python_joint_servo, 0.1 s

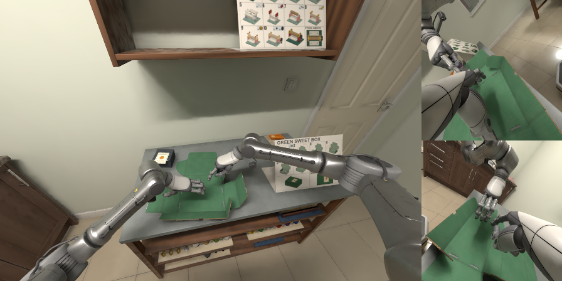R joints 60 49 -66 106 90 -52 -26, 602 -76 154, 0 2 -100, 6 100 2, 0, tips 27 84 102, 32 119 131, 6 43 70, -11 41 63. L joints 23 32 -32 120 55 -80 -31, 537 114 99, 15 4 -99, -13 99 2, 104, tips 6 39 115, 25 -142 112, 6 -143 112, -11 -143 108. Torso joints 802. Base. Camera 144 -3 716, 81 -2 -59, -3 -100 0
right.servo_j([1.045, 0.853, -1.144, 1.843, 1.565, -0.914, -0.453])
right.gripper.move(0.000)
right.move_thumb(0.027, 0.084, 0.102)
right.move_index(0.032, 0.119, 0.131)
right.move_middle(0.006, 0.043, 0.070)
right.move_ring(-0.011, 0.041, 0.063)
left.servo_j([0.401, 0.561, -0.555, 2.096, 0.951, -1.393, -0.535])
left.gripper.move(0.104)
left.move_thumb(0.006, 0.039, 0.115)
left.move_index(0.025, -0.142, 0.112)
left.move_middle(0.006, -0.143, 0.112)
left.move_ring(-0.011, -0.143, 0.108)
torso.move(0.802)
base.move(0.000, 0.000, 0.000)

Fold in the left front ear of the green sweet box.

right.servo_j([1.048, 0.853, -1.149, 1.847, 1.551, -0.915, -0.436])
right.move_thumb(0.027, 0.085, 0.102)
right.move_index(0.030, 0.118, 0.131)
left.servo_j([0.221, 0.645, -0.483, 2.255, 0.867, -1.293, -0.574])
left.move_thumb(0.006, 0.040, 0.114)
left.move_middle(0.006, -0.143, 0.111)
left.move_ring(-0.010, -0.143, 0.107)
